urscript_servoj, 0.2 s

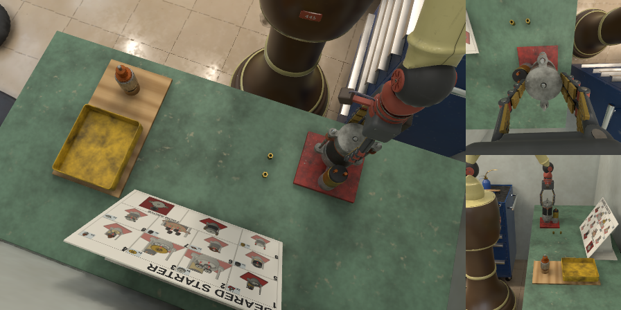R joints -16 21 38 89 0 32 -69, 565 152 1022, 0 0 -100, -100 9 0, 78. Torso joints 405. Base. Camera 871 -75 1741, -27 -5 -96, -23 97 1
servoj([-0.2738, 0.3580, 0.6593, 1.5526, 0.0038, 0.5643, -1.2103])
rq_move(104)
set_torso([0.405])
set_base([0.000, 0.000, 0.0000])

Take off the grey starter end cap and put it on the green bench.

servoj([-0.2730, 0.3455, 0.6546, 1.5590, 0.0021, 0.5741, -1.2100])
rq_move(139)
